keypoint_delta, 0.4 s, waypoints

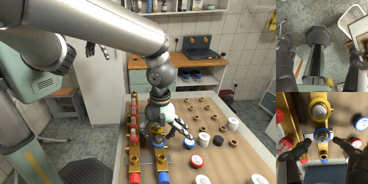R 54 385 336, 1 100 0, 100 -1 2, 49, tips 0 -34 145, 23 102 129, 0 32 146, -23 103 129. L -252 243 843, 0 100 0, 83 0 -56, 126, tips 0 76 145, 23 -74 147, 0 -74 147, -23 -74 147. Base. Camera 482, -2 52 85, 100 4 0

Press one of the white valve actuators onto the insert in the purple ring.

R533469511502499492500499511t500500500i500500500m500500500r500500500 L500500500501500499501500499 B500500500
